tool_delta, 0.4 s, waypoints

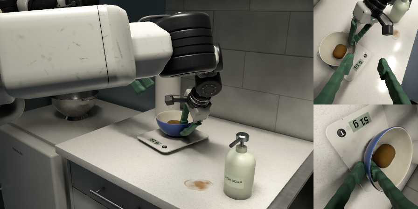R 96 403 970, -20 83 52, -29 -56 78, 5. L -40 245 955, 58 79 -20, -39 5 -92, 56. Camera 467, 0 31 95, 100 0 0

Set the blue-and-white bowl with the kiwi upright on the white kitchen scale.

R500502500500500500522 L501500499500500500500
